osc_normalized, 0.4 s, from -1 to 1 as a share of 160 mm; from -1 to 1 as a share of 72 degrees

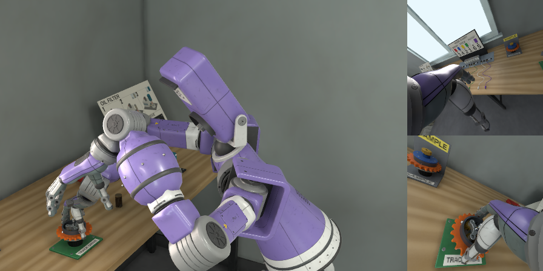R 575 -118 65, 5 0 -100, 61 -79 3, 96, tips 14 -9 124, 24 104 125, 7 104 126, -10 43 56. L 463 308 380, 0 0 -100, -100 0 0, 96, tips 15 12 123, 21 -106 124, 4 -106 125, -13 -107 122. Base. Camera 267 1314 933, -7 -93 -36, -100 7 1

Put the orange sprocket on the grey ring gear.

[-0.001, 0.000, 0.096, 0.000, 0.002, -0.007, -1.00, 0.001, -0.021, -0.003, 0.000, 0.001, 0.006, 0.000, 0.000, 0.000, 0.000, 0.000, 0.000, 0.000, 0.000, 0.000, 0.000, 0.000, 0.000, -1.00, 0.000, 0.000, 0.000, 0.000, 0.000, 0.000, 0.000, 0.000, 0.000, 0.000, 0.000, 0.000, 0.000, 0.000, 0.000]
